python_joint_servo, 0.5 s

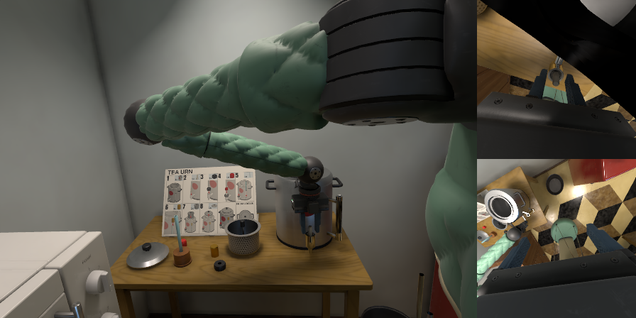R joints 119 28 -92 101 -63 96 -106, 688 1 704, 0 0 -100, 0 -100 0, 110. L joints 77 65 -109 123 67 -68 81, 565 328 125, 0 0 -100, 30 -95 0, 35. Torso joints 802. Base. Camera -262 317 595, 93 27 -25, 26 -96 -8
right.servo_j([2.071, 0.497, -1.608, 1.767, -1.105, 1.679, -1.854])
right.gripper.move(0.110)
left.servo_j([1.336, 1.136, -1.896, 2.145, 1.166, -1.185, 1.408])
left.gripper.move(0.035)
torso.move(0.802)
base.move(0.000, 0.000, 0.000)

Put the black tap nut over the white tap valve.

right.servo_j([2.071, 0.497, -1.608, 1.768, -1.105, 1.679, -1.854])
left.servo_j([1.350, 1.151, -1.882, 2.166, 1.175, -1.203, 1.407])
left.gripper.move(0.064)
